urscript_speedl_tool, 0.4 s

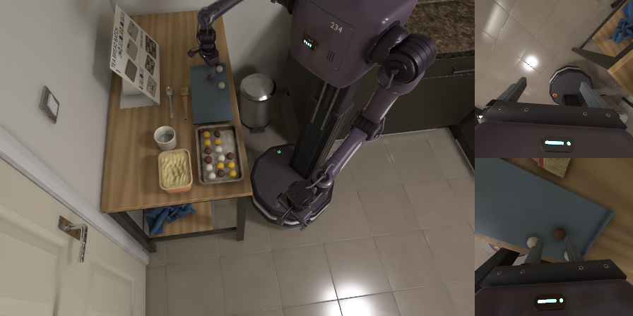R -127 1133 1122, -1 100 -1, -56 1 83, 44. L 201 1103 374, 1 100 0, -68 0 73, 110. Base. Camera 2014, 1 87 49, 100 -1 0

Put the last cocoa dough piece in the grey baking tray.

speedl(in_tool([-0.011, 0.032, 0.011, 0.00, -0.02, 0.01]), a=5) # right
rq_move(153) # right
speedl(in_tool([0.000, 0.000, 0.000, 0.01, 0.00, 0.00]), a=5) # left
rq_move(0) # left
set_base([0.000, 0.000, 0.000])
